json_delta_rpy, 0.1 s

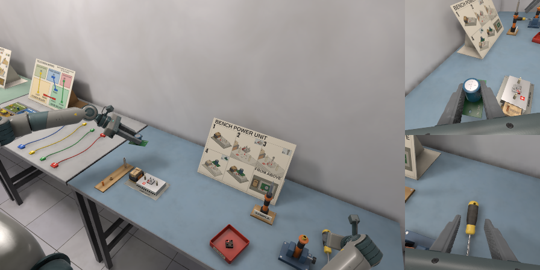R 717 -774 84, 64 7 -77, 10 -99 0, 54. L 803 167 175, 40 -71 -58, -87 -50 1, 34. Base. Camera -15 -508 938, 76 31 -58, 41 -91 5

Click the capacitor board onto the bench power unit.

{"right": {"position": {"x": -2.6, "y": -0.2, "z": 5.5}}, "left": {"position": {"x": -14.8, "y": -19.3, "z": 0.0}, "rotation": {"roll": -0.2, "pitch": 0.0, "yaw": -2.4}, "grip": 0.19}}
